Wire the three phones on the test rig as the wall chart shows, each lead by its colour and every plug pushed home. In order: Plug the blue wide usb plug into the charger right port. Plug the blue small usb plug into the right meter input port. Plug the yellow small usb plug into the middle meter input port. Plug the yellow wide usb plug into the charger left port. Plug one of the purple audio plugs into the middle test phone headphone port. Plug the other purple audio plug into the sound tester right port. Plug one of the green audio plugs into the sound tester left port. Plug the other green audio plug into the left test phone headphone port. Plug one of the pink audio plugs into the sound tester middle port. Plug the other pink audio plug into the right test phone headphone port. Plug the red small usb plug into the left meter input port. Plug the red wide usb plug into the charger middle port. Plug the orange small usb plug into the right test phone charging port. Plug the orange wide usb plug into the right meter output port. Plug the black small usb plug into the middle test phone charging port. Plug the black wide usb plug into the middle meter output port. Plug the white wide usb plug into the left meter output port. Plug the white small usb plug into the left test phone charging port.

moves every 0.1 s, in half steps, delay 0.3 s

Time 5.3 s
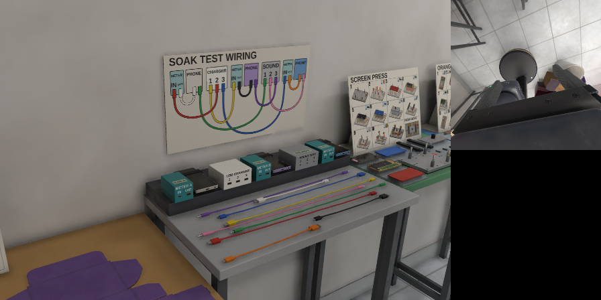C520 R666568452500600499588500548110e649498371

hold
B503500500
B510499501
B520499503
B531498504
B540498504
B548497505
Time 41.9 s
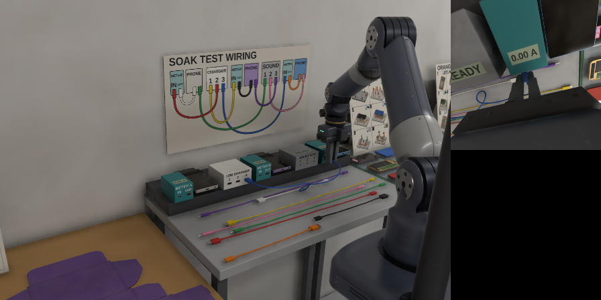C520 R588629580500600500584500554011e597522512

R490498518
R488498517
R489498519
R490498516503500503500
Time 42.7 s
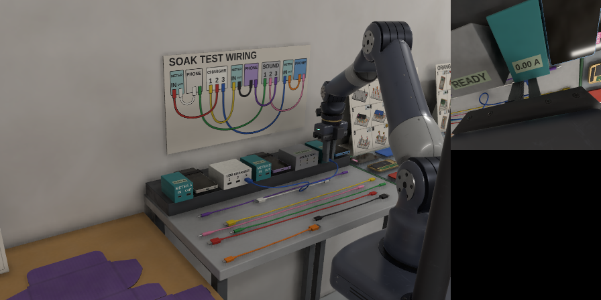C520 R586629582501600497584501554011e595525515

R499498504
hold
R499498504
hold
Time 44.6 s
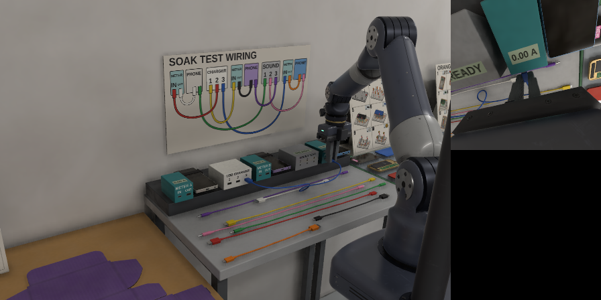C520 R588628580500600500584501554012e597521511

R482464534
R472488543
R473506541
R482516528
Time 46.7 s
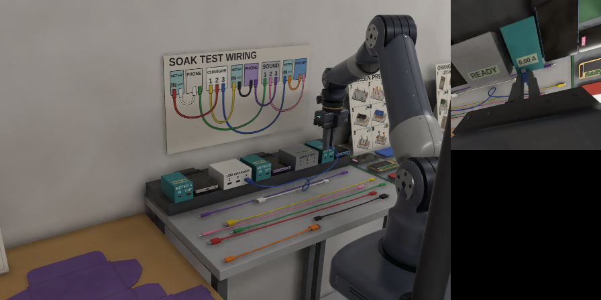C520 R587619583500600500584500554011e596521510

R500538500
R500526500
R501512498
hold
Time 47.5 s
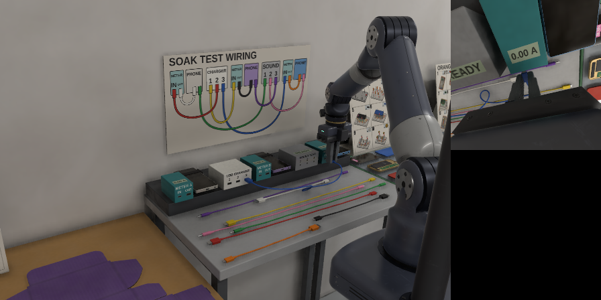C520 R589629579500600500584500554011e597521511

R488498517
R487498519
R489498519
R490498516
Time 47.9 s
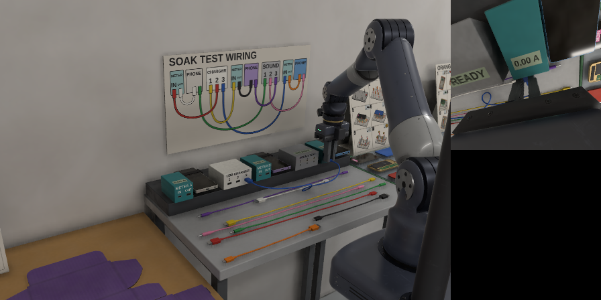C520 R587629582501600499584500554011e596523513

hold
R494498513
R495498509
R496498507
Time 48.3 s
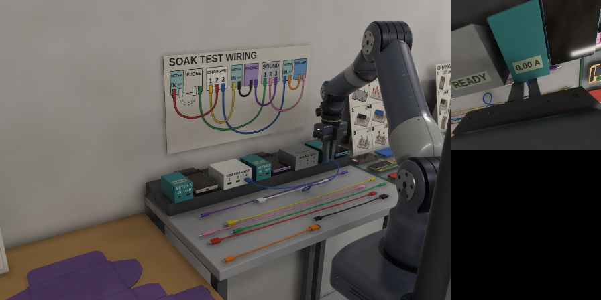C520 R586629583501600497584501554011e595525515

R499498504
hold
hold
R501498498
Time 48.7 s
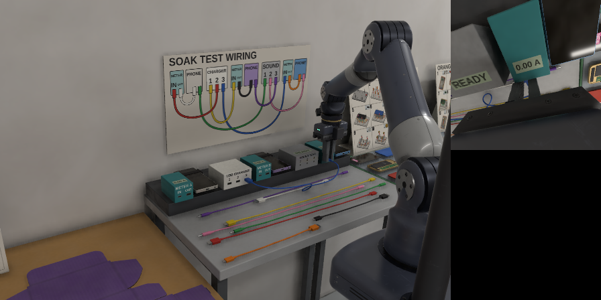C520 R586629583501600498584500554011e595524514

R505498491
R510498484
R513496479
hold
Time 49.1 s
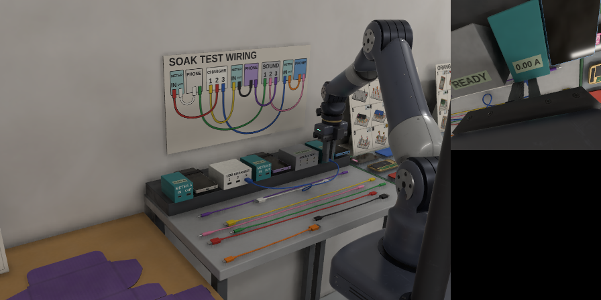C520 R586629583500600500584500554011e596524514

hold
R501500498
hold
R501498498
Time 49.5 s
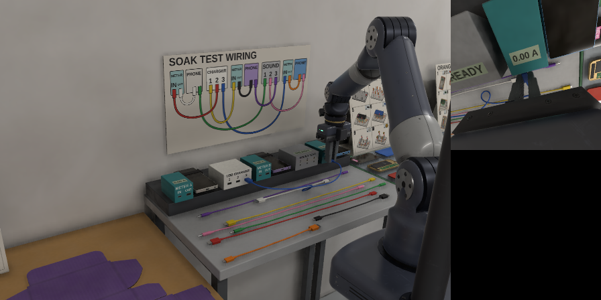C520 R588629580500600500584500554011e597522512

R503486497
R506472494
R508448494
R506434500
R490448524
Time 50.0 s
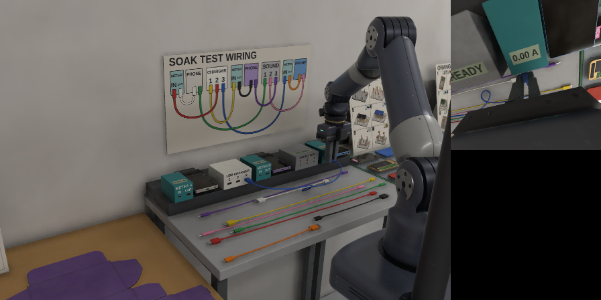C520 R588628580500600500584500554011e597521511

R471476547
R463498557
R465506553
R478516535
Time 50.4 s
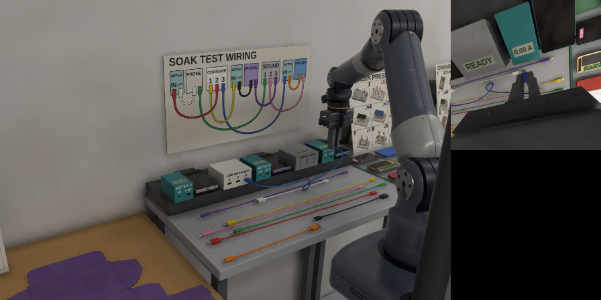C520 R588617581500600500584500554011e597518508

R491522514
R499516504
R500508500
R501504498
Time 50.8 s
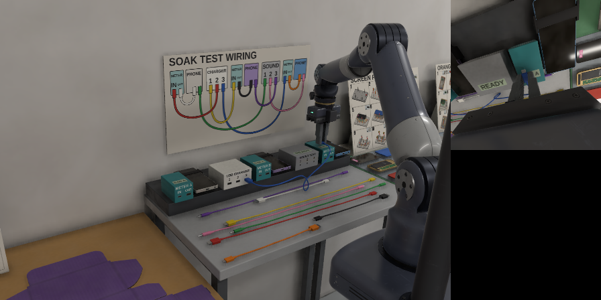C520 R581618592500600499584500554011e594526516

R501506498500502500515
R501506498500502500504
R501506498500500500494
R504506499500500500484
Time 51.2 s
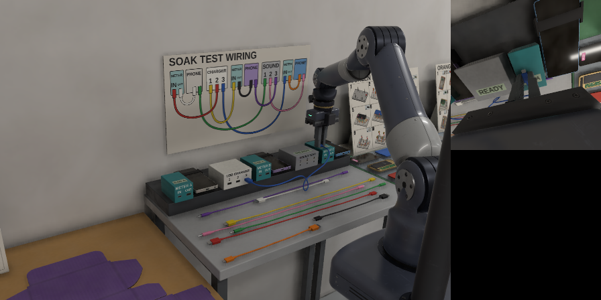C520 R581620593500600500584500554011e593528517

hold
hold
hold
hold
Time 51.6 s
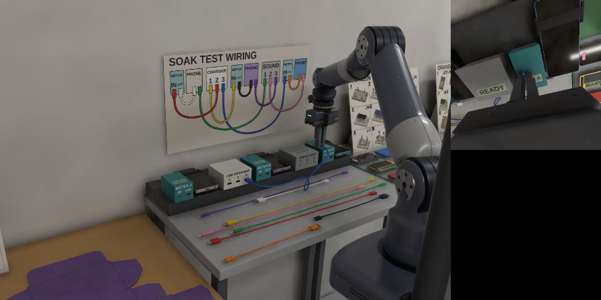C520 R581620593500600500584500554006e593528517

hold
R503504497
R504496495
R508486488
R519484469
R530492449
R533500442
R530510445
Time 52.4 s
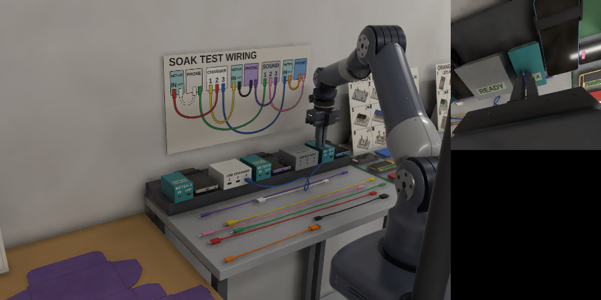C520 R581619592500600500584500554006e594526516

R519530464
R508548488
R501546498
R500532500
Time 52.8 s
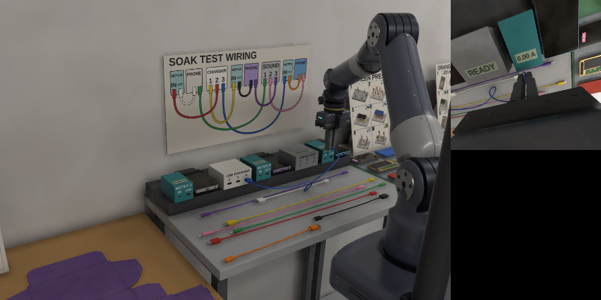C520 R588620581500600500584500554006e597519509

R500514500
hold
R501498498
hold
